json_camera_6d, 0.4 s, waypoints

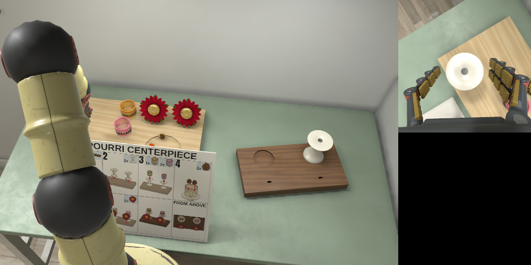R -420 -13 1254, -34 35 87, 58 -65 49, 108. Base. Camera 1135, 2 -59 -81
{"arm": {"position": [-0.420, -0.013, 1.254], "rotation": [-0.741, -0.671, -0.019, 0.579, -0.652, 0.490], "gripper": 0.108}, "base": [0.000, 0.000, 0.000]}

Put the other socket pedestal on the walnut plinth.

{"arm": {"position": [-0.420, -0.010, 1.258], "rotation": [-0.740, -0.673, -0.020, 0.580, -0.652, 0.488], "gripper": 0.068}, "base": [0.000, 0.000, 0.000]}
